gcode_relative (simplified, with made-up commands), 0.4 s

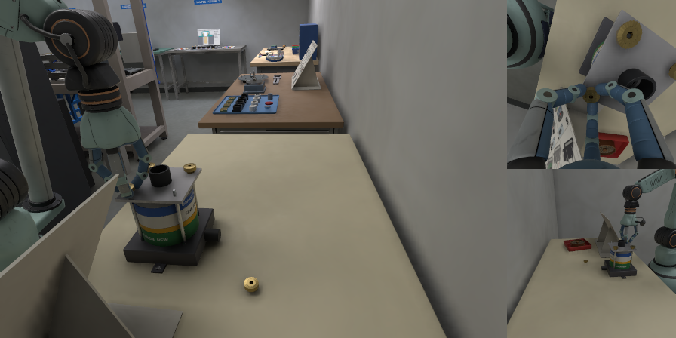R 242 16 166, -1 0 -100, 99 -15 -1, 19, tips 0 -17 145, 15 7 145, -15 11 146. Base. Camera 500 -430 431, -4 88 -47, 100 2 -5

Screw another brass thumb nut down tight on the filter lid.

G91 G1 X-0.1 Y0.0 Z0.1 A-0.2 B0.1 C-49.8 S3.9
M100 (index) -0.8 1.3 0.0
